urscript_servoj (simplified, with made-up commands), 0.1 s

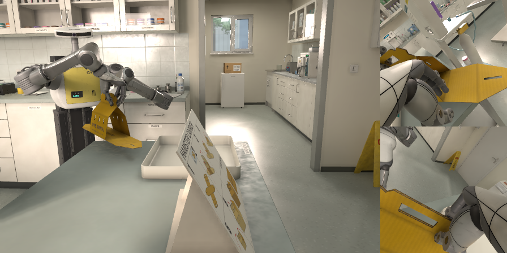R joints 80 38 -44 72 102 -84 -32, 729 -75 1044, -5 1 -100, 12 99 0, 0, tips 16 32 132, 23 45 132, 6 47 133, -11 51 131. L joints 52 37 -44 135 54 -80 32, 520 -5 957, 7 -11 -99, -53 84 -12, 34, tips 15 -28 133, 24 -76 135, 6 -79 135, -11 -80 131. Torso joints 646. Base. Camera 1968 -654 1236, -76 61 -22, 63 77 -2
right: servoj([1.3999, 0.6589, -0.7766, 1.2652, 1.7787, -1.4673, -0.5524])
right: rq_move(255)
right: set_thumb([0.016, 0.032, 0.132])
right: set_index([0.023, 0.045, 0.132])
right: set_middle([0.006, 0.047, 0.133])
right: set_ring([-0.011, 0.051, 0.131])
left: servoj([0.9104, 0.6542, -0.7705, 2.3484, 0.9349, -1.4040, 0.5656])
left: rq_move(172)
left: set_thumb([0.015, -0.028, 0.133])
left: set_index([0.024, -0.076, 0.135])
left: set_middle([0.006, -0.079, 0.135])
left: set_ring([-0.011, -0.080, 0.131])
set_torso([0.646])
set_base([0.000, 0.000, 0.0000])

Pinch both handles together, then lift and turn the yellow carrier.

right: servoj([1.4080, 0.7067, -0.7676, 1.3345, 1.7481, -1.4313, -0.3821])
right: set_thumb([0.016, 0.063, 0.119])
right: set_index([0.017, 0.028, 0.122])
right: set_middle([0.005, 0.037, 0.127])
left: servoj([0.8824, 0.7469, -0.6814, 2.3532, 1.0449, -1.3363, 0.4634])
left: rq_move(163)
left: set_thumb([0.014, -0.023, 0.134])
left: set_index([0.024, -0.078, 0.135])
left: set_middle([0.006, -0.078, 0.135])
left: set_ring([-0.011, -0.079, 0.131])
